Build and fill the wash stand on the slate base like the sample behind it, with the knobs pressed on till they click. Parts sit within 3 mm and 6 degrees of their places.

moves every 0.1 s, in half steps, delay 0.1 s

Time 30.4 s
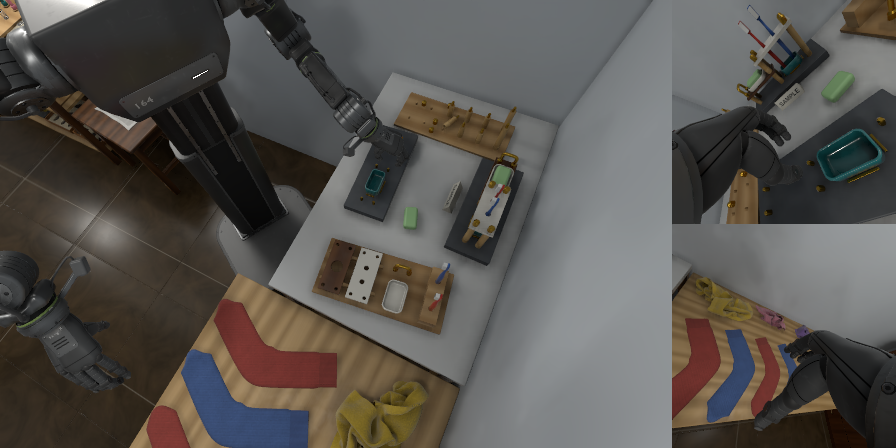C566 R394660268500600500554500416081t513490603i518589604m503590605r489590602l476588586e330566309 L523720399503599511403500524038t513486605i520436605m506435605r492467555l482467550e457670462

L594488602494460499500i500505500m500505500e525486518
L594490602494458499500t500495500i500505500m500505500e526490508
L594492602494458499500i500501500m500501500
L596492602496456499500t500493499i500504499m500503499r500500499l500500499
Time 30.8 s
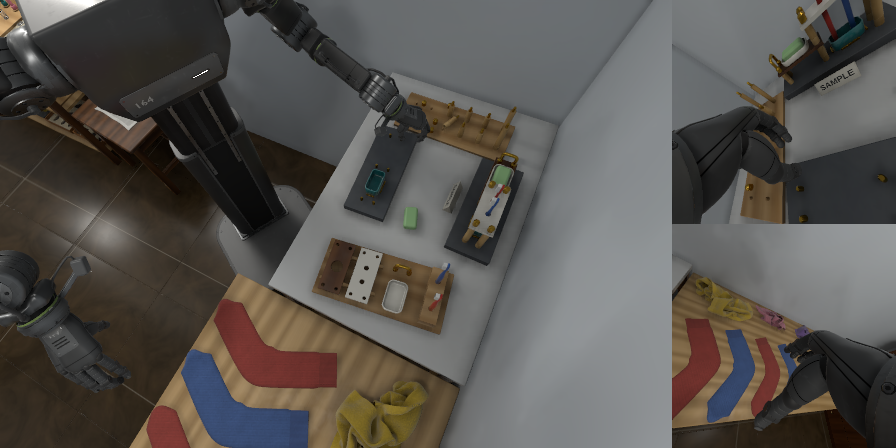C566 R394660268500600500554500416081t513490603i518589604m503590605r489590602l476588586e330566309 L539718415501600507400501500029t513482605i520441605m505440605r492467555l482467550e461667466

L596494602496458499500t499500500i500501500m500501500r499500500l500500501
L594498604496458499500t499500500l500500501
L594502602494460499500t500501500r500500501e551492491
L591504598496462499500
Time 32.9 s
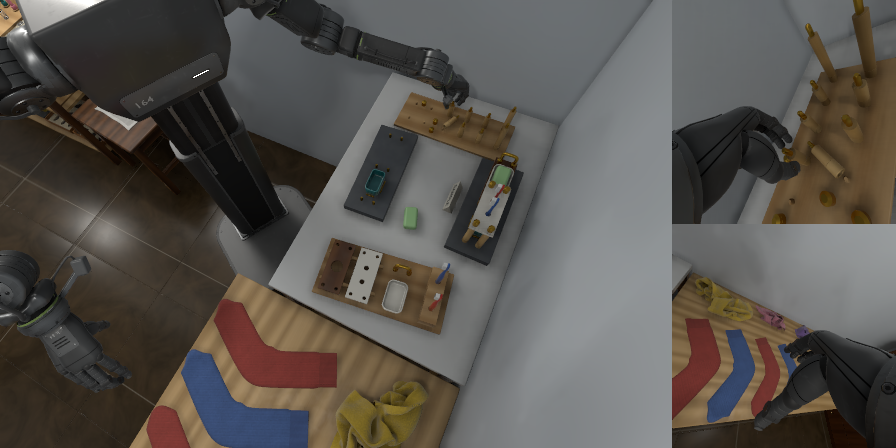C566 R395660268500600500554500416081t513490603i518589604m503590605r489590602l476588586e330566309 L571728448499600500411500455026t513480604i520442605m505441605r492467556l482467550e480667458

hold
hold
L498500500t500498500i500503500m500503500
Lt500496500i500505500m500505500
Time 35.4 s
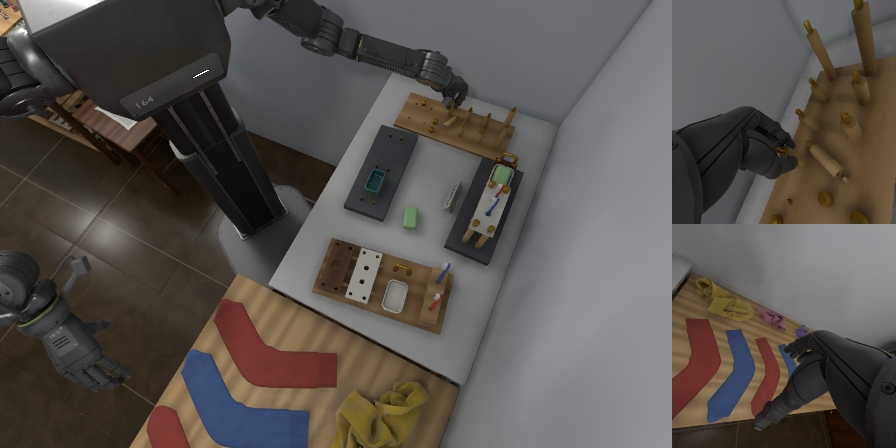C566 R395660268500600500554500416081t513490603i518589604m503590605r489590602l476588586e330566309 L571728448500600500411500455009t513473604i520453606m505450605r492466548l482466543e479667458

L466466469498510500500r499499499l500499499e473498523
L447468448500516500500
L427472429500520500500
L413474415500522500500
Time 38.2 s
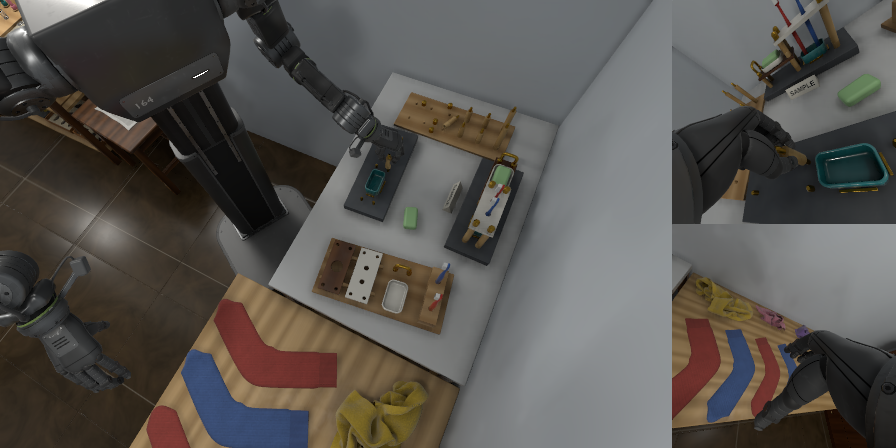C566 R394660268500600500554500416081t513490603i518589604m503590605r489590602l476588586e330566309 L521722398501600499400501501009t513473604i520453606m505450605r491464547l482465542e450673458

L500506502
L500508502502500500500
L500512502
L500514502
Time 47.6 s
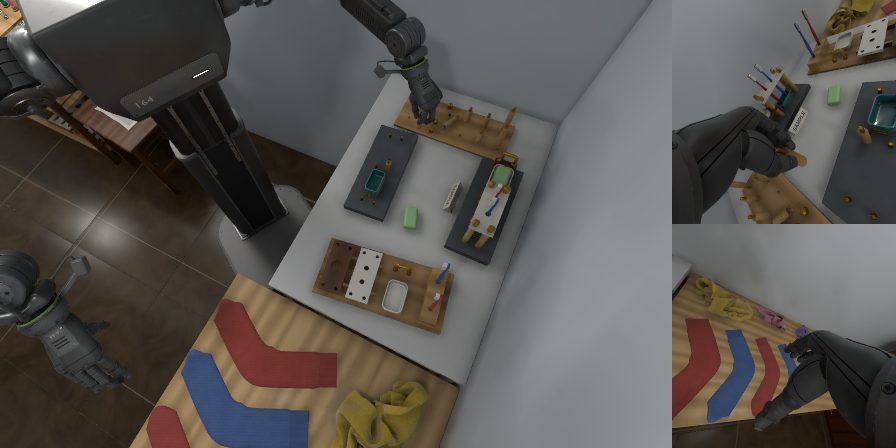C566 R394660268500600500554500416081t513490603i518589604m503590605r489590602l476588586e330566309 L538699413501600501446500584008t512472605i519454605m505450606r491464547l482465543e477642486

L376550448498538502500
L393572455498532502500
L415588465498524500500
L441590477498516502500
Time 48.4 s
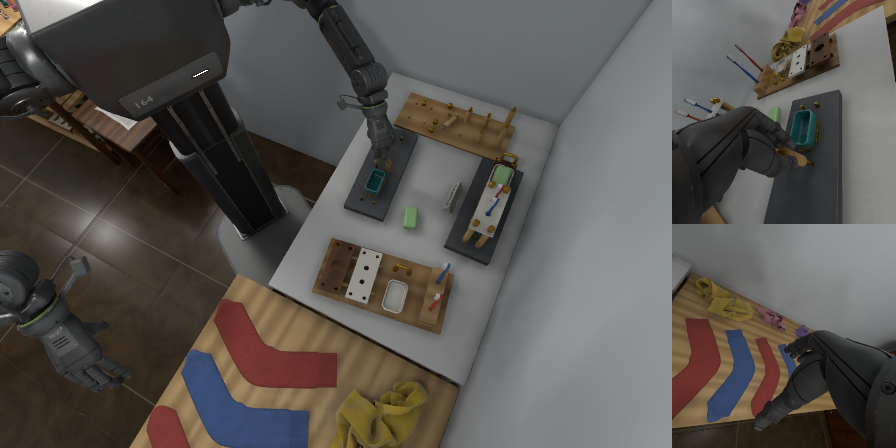C566 R394660268500600500554500416081t513490603i518589604m503590605r489590602l476588586e330566309 L513721402501600500470500595008t512472605i520454605m505450605r491464547l482465543e469650483

Lt500492498i500501500m500508497
L498502502
hold
Lt499491497
hold
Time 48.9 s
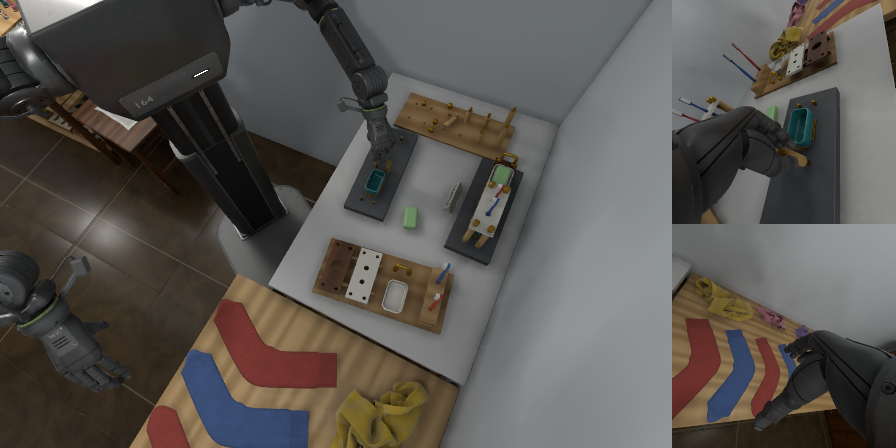C566 R394660268500600500554500416081t513490603i518589604m503590605r489590602l476588586e330566309 L512722402501600500471500596009t513473605i520454605m505450606r491464547l482465543e470650482

hold
hold
hold
L500500502
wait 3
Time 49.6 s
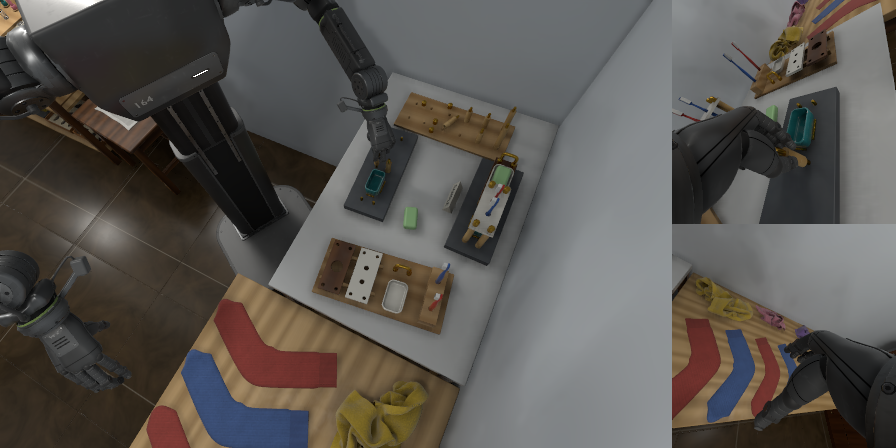C566 R394660268500600500554500416081t513490603i518589604m503590605r489590602l476588586e330566309 L513722402500600500471500596009t512473605i520454605m505450606r491464547l482465543e470650482

L498500500498500498500
L498500500495500497500
L498502500495500497500
L498504500
L498506500498500498500
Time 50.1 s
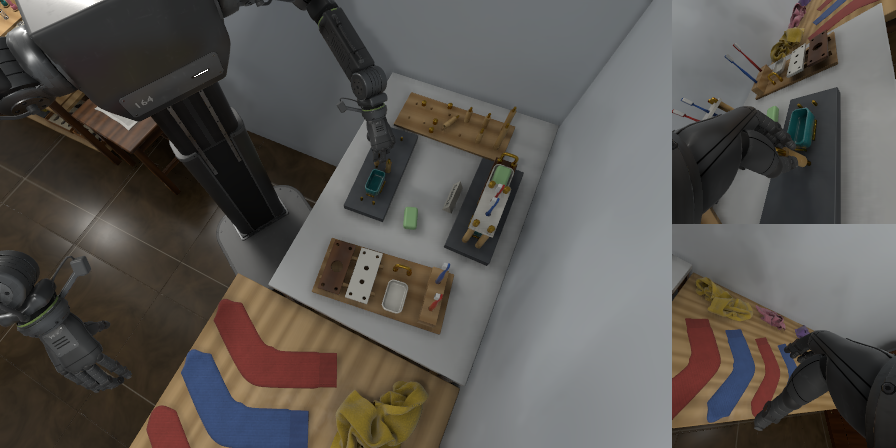C566 R394660268500600500554500416081t513490603i518589604m503590605r489590602l476588586e330566309 L512723402502600498471502596009t512473605i520454605m505450606r491464547l482465543e469650482

L498508500
L500510502
L500512502
L500514502
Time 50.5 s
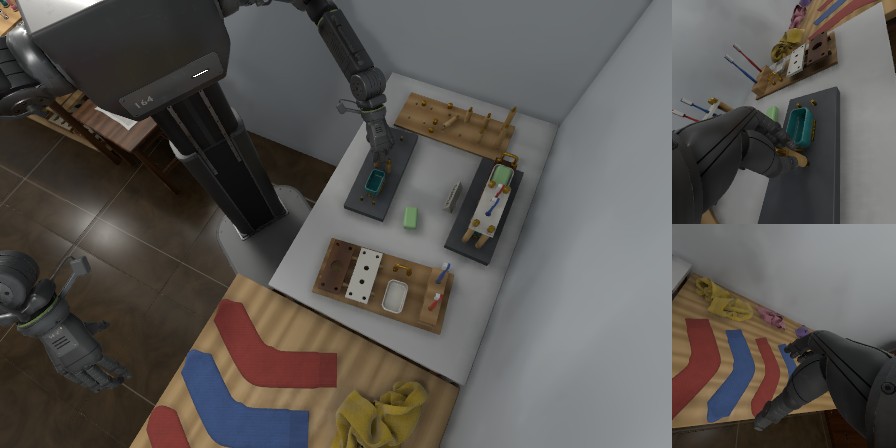C566 R394660268500600500554500416081t513490603i518589604m503590605r489590602l476588586e330566309 L512724401502600497471503596009t512473605i520454605m505450606r491464547l482465543e469651482

L498514502
L498514502
L498512502
L500510502
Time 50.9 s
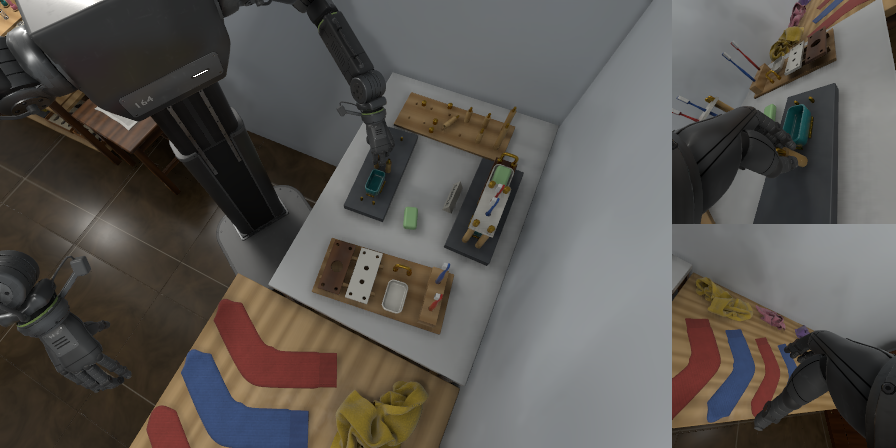C566 R394660268500600500554500416081t513490603i518589604m503590605r489590602l476588586e330566309 L512726402502600497471503596008t512473605i520454605m505450606r491464547l482465543e469652481

hold
hold
L500500502t500490497i499501499m500509495
Lt500489497
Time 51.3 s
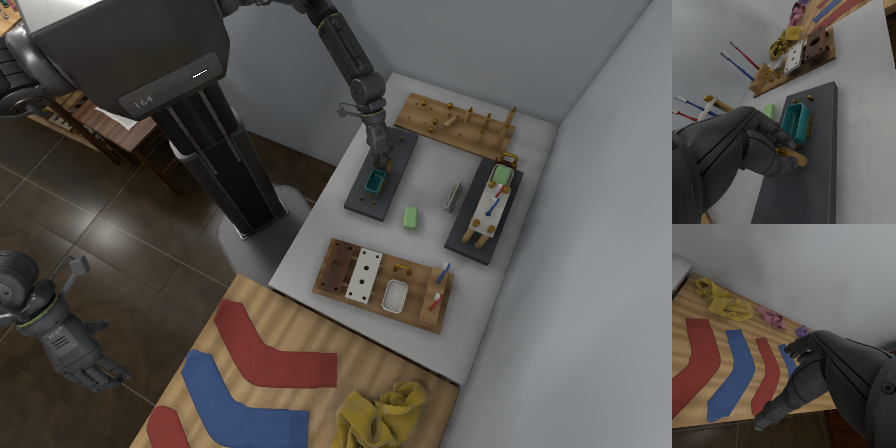C566 R394660268500600500554500416081t513490603i518589604m503590605r489590602l476588586e330566309 L512727402502600497471503596008t512473605i520454605m505450606r491464547l482465543e470652481

hold
hold
hold
hold
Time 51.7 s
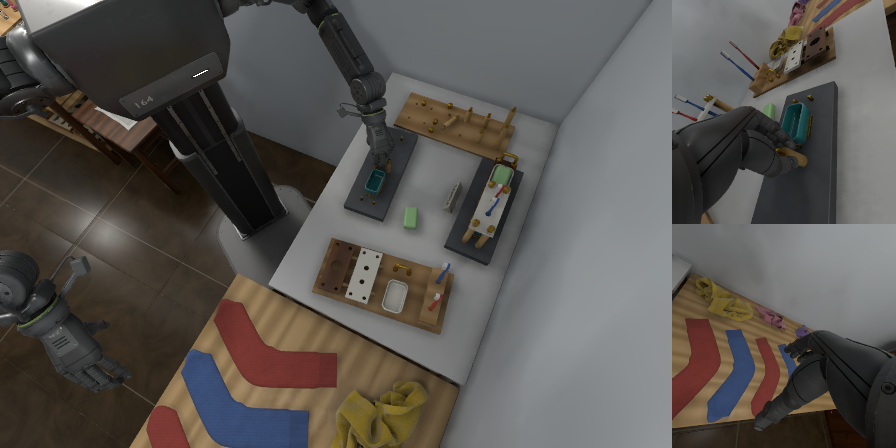C566 R394660268500600500554500416081t513490603i518589604m503590605r489590602l476588586e330566309 L512727402502600497471503596009t513473605i520454605m506450605r491464547l482465543e470652481

L498500500t500492498m499506497
Lt500498499i500501500m500502499
Lt500501500i500499500m500499500
Lt500501500i500498500m500499500
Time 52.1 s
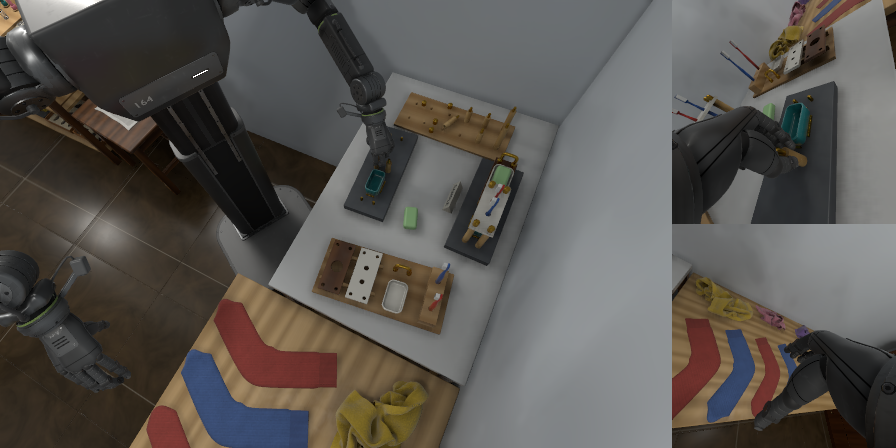C566 R394660268500600500554500416081t513490603i518589604m503590605r489590602l476588586e330566309 L512727402502600498471503596009t513473605i520453605m506450605r491464547l482465543e469652481

Lt500502500i500497500m500498500
Lt500502500i500497500m500498500
Lt500506500i500492500m500494500r500500501l500500501
Lt500504500i500492500r500502503l500502502
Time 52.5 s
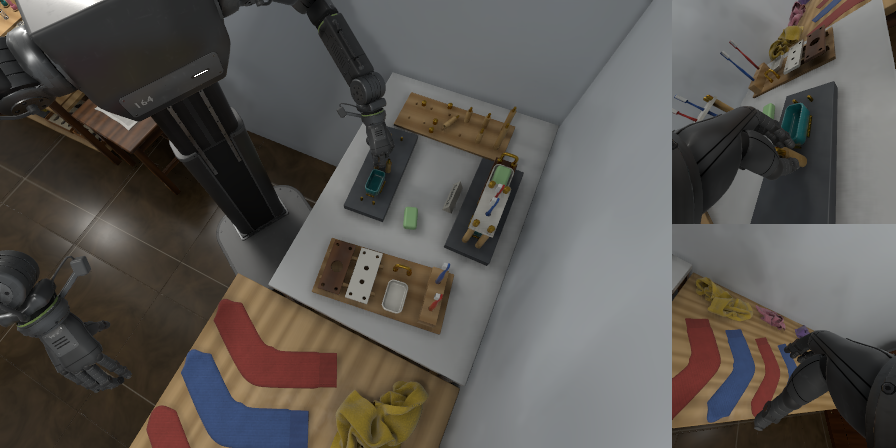C566 R394660268500600500554500416081t513490603i518589604m503590605r489590602l476588586e330566309 L512727401502600497471503596014t513476605i520451605m506448605r491464547l482465543e469652481

Lt500502500r500502506l501502505
Lr500501503l500501503
Lr500500502l500500503
Lm499500500r500500502
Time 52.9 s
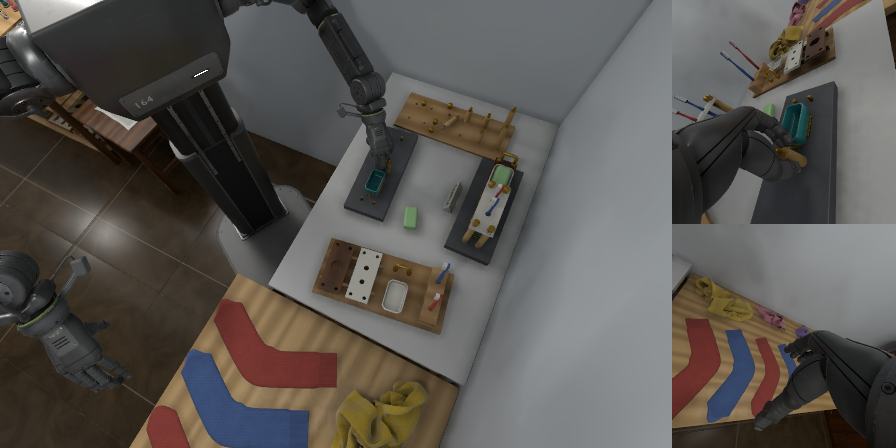C566 R394660268500600500554500416081t513490603i518589604m503590605r489590602l476588586e330566309 L512727401502600497471503596024t513479605i520443605m506442605r491465552l481467547e469652481

L500496502
L500488502r500500502l501500501
L500474502
L498456502r500500501
L501444504500498500500t500501500i500499500m500499500l500500501
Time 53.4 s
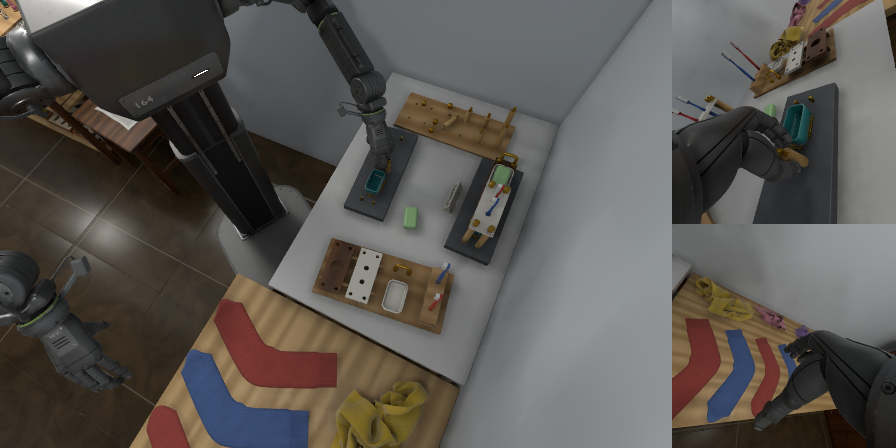C566 R394660268500600500554500416081t513490603i518589604m503590605r489590602l476588586e330566309 L513725402502600497471503596024t513479605i520443605m505442605r491466554l482467549e469651482

L512448510500494500500r500501501
L532460519500486500500
L559474535500478500500
L583480549500470502500
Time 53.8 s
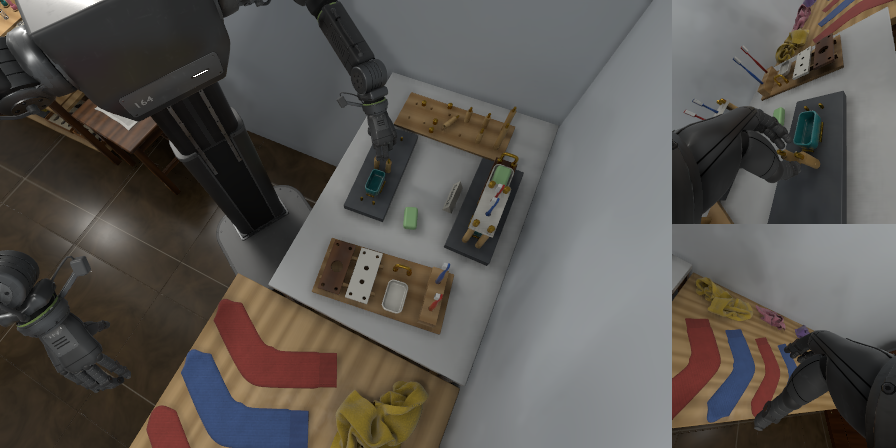C566 R394660268500600500554500416081t513490603i518589604m503590605r489590602l476588586e330566309 L515717403502600498466503594026t513480605i520442605m505441605r491466555l482467550e469648484

L604488562500466502500
L612492566500462502500
L617494570502458500500
L619496571502454500500
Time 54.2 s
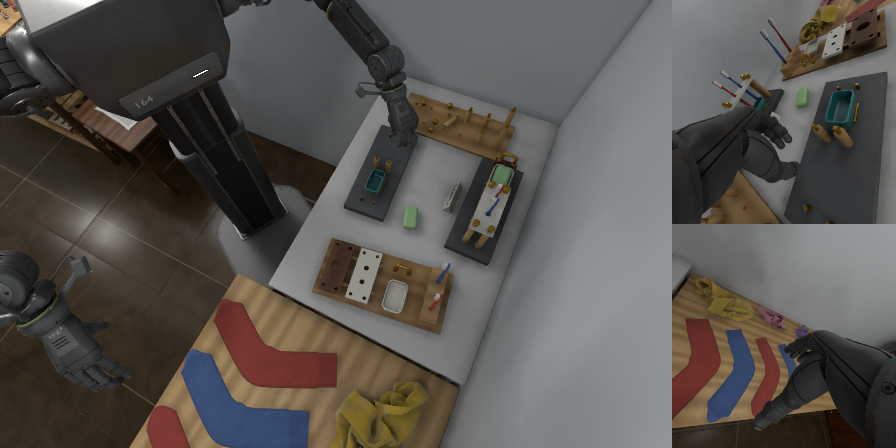C566 R394660268500600500554500416081t513490603i518589604m503590605r489590602l476588586e330566309 L530715412501600498451502587026t513480605i520442605m505441605r491467555l482467550e472646484

L619500571502452500500
L619502571502452500500
L619504569502454500500
L619506569502454500500
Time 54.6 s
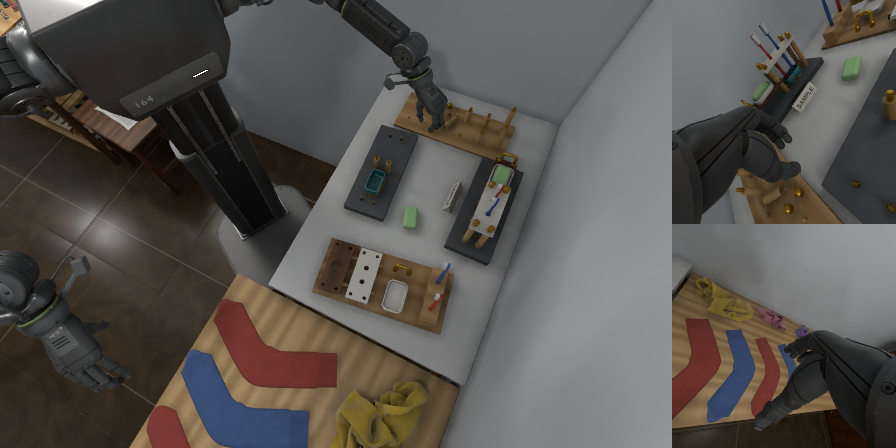C566 R394660268500600500554500416081t513490603i518589604m503590605r489590602l476588586e330566309 L550715423501600499430501571026t513480605i520442605m505441605r491467555l482467550e477648481

L619510569502456500500
L615514570500458500500
L604516564500464500500
L588518554502470500500
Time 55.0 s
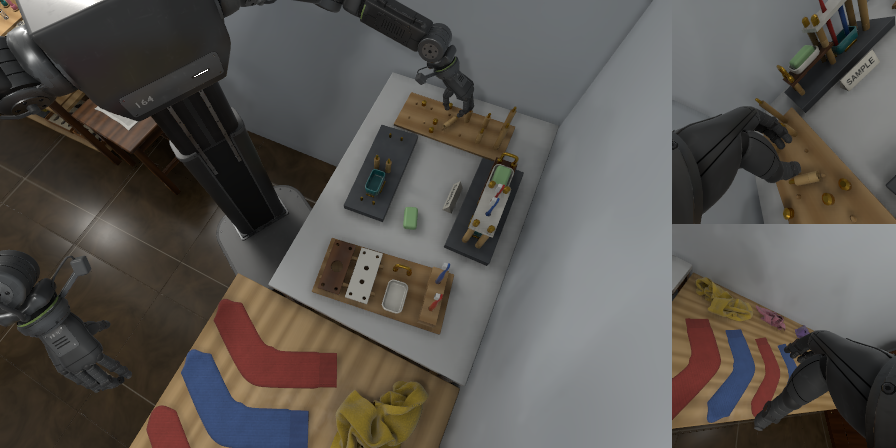C566 R395660268500600500554500416081t513490603i518589604m503590605r489590602l476588586e330566309 L570716435500600499414500551026t513480605i520442605m505441605r491467555l482467550e486650475

L559522537502478500500
L534522523504484499500
L514520512
L505514505502496498500
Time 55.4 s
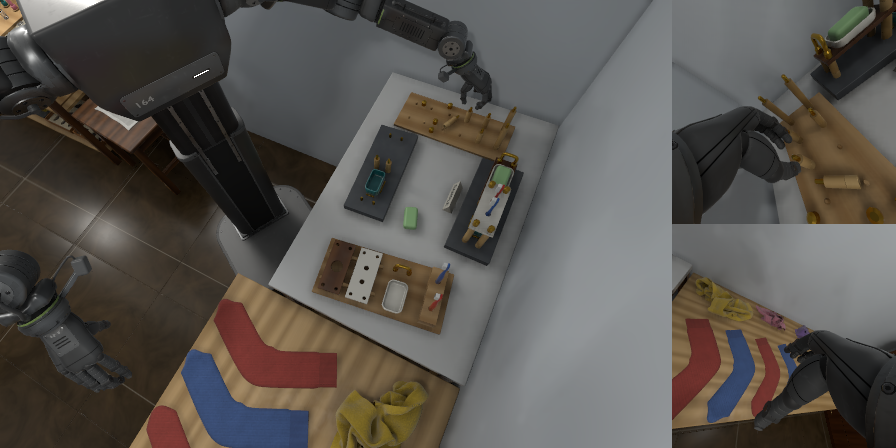C566 R395660268500600500554500416081t513490603i518589604m503590605r489590602l476588586e330566309 L583721442499600500407499537026t513480605i520442605m505441605r491467555l482467550e494651467

hold
hold
hold
L498500500
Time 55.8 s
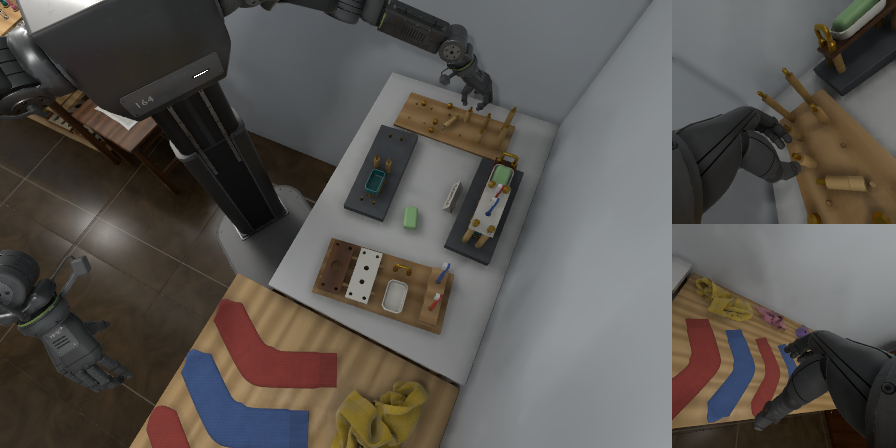C566 R395660268500600500554500416081t513490603i518589604m503590605r489590602l476588586e330566309 L583722442500600500407500536026t513480605i520442605m505441605r491467555l482467550e495651466

L500506500
L500516500
L500532500
L498544502
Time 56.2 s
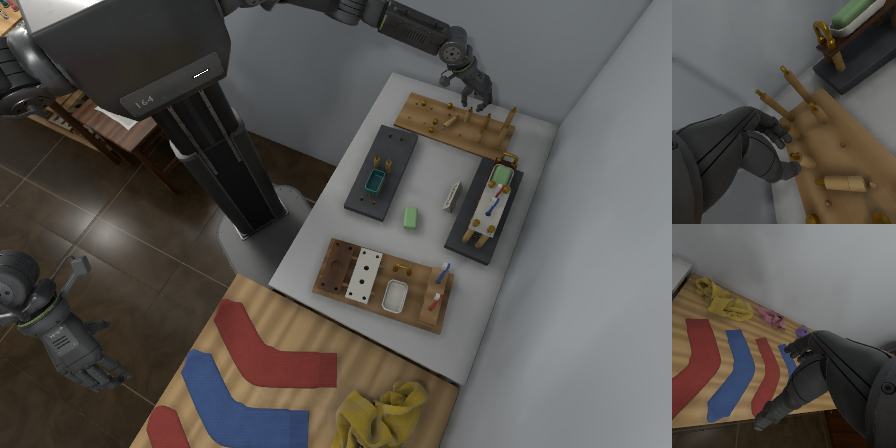C566 R395660268500600500554500416081t513490603i518589604m503590605r489590602l476588586e330566309 L584724442500600500407500536026t513480605i520442605m505441605r491467555l482467550e495652465

L498544502
L498534500
L498518500
hold
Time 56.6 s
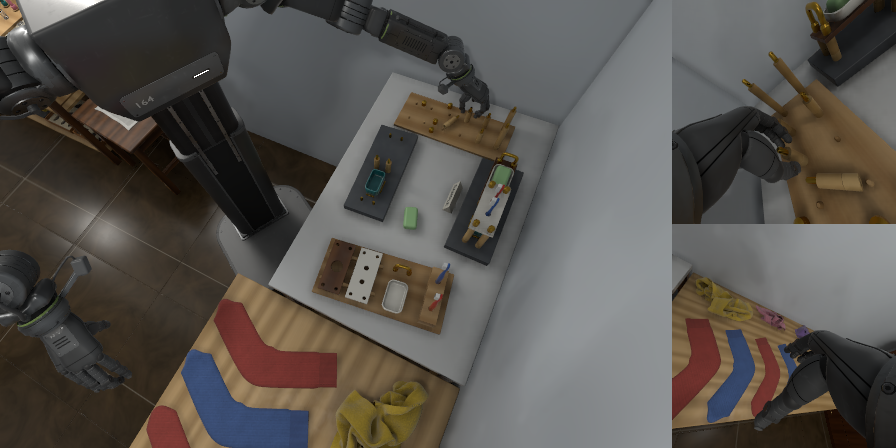C566 R395660268500600500554500416081t513490603i518589604m503590605r489590602l476588586e330566309 L584731442500600500407500536026t513480605i520442605m505441605r491467555l482467550e496654461

hold
Lt500496500i500502500m500503500
Lt500494500i500504500m500505500
Lt500494500i500504500m500505500
Lt500495500i500504500m500505500
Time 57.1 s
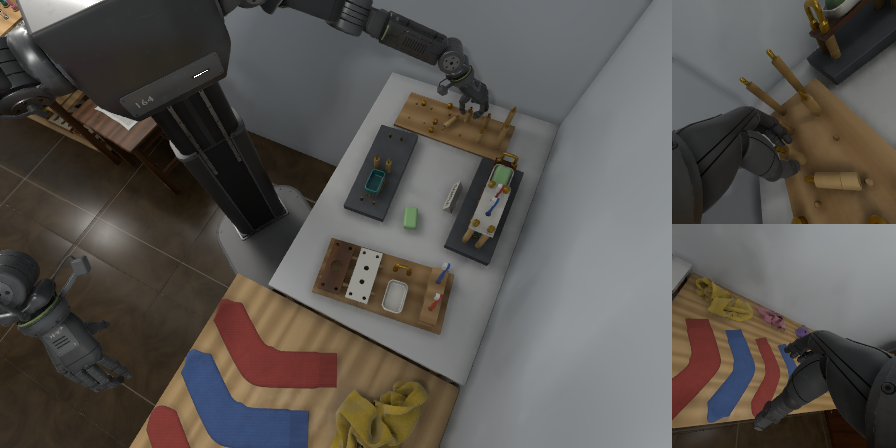C566 R395660268500600500554500416081t513490603i518589604m503590605r489590602l476588586e330566309 L584731442500600500407500536021t513477605i520444605m505444605r491467555l482467550e497655460

Lt500495500i500504500m500505500
Lt500495500i500504500m500505500
Lt500499499i500505500m500501499
Lt500500499i500505500m500500499
